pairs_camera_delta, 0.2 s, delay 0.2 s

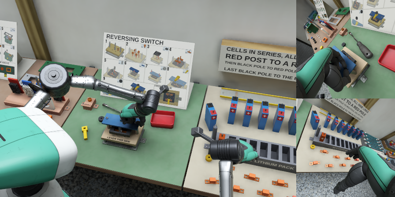R 262 206 1007, 5 72 69, 68 -53 50, 96, tips 15 -12 123, 21 106 124, 4 106 125, -13 107 122, -28 104 102. L -51 101 1311, 5 72 69, 79 39 -47, 0, tips 17 -35 106, 19 -56 108, 7 -43 66, -10 -41 59, -21 -40 54. Base. Camera 1926, -5 -72 -69

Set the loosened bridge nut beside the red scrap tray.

R: position x=+0 y=+0 z=+0 | L: position x=+0 y=-5 z=-4 rotation rx=+0.0 ry=+0.0 rz=+0.1 thumb thumb_x=+0 thumb_y=-2 thumb_z=-1 index index_x=+0 index_y=+4 index_z=-1 middle middle_x=+0 middle_y=+0 middle_z=+1 ring ring_x=+0 ring_y=+0 ring_z=+0 little little_x=+0 little_y=+0 little_z=+0 | base forward=+0 left=+0 turn_left=+0.0
